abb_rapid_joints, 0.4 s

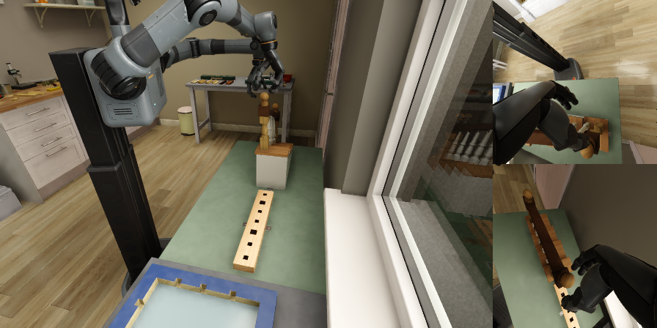R joints 123 34 -100 86 118 -74 55, 544 55 472, -44 -17 -88, 86 18 -47, 54, tips 17 12 124, 27 82 125, 6 82 124, -13 40 67. L joints 59 82 -54 92 103 -94 -137, 568 422 364, 47 9 -88, 82 33 47, 63, tips 17 -7 123, 27 -86 124, 6 -87 124, -13 -40 67. Torso joints 755. Base. Camera 391 -958 703, 6 86 -50, 100 -8 -2
T_ROB_R: MoveAbsJ [122.6,34.0,-100.4,86.2,117.9,-74.1,54.5], vmax, fine, tool0;
T_ROB_R: g_MoveTo 53.9;
T_ROB_R: Set_thumb [16.7,11.7,123.6];
T_ROB_R: Set_index [26.8,82.1,124.5];
T_ROB_R: Set_middle [5.6,82.1,124.4];
T_ROB_R: Set_ring [-13.1,40.3,67.1];
T_ROB_L: MoveAbsJ [59.3,82.3,-54.1,92.3,103.3,-94.5,-136.7], vmax, fine, tool0;
T_ROB_L: g_MoveTo 62.9;
T_ROB_L: Set_thumb [17.1,-7.1,123.2];
T_ROB_L: Set_index [27.2,-86.3,124.5];
T_ROB_L: Set_middle [5.6,-86.6,124.4];
T_ROB_L: Set_ring [-13.1,-40.3,66.7];
Set_torso [755.0];
Set_base [0.0,0.0,0.0];

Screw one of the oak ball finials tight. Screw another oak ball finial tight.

T_ROB_R: MoveAbsJ [120.7,33.3,-102.5,88.7,115.6,-70.0,56.6], vmax, fine, tool0;
T_ROB_R: g_MoveTo 54.3;
T_ROB_R: Set_thumb [17.0,11.8,123.6];
T_ROB_R: Set_index [26.7,82.4,124.5];
T_ROB_R: Set_middle [5.6,82.2,124.1];
T_ROB_R: Set_ring [-13.1,40.3,67.2];
T_ROB_L: g_MoveTo 62.8;
T_ROB_L: Set_thumb [17.0,-7.2,123.3];
T_ROB_L: Set_index [27.2,-86.1,124.5];
T_ROB_L: Set_middle [5.6,-86.8,124.4];
T_ROB_L: Set_ring [-13.1,-40.6,66.6];
